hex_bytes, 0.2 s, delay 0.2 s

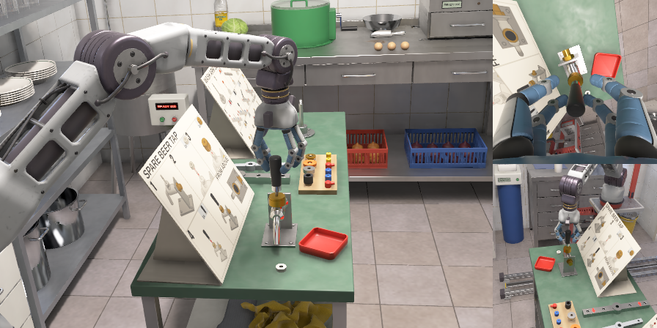R 36 557 1232, -1 100 -1, 90 0 -44, 45, tips 19 -31 146, 18 31 147, -18 20 148, -18 -18 148. Camera 754, -3 41 91, 100 7 0

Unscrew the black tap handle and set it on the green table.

7EF7A27FD8047F1286A3B800800800800800800800800800800800800
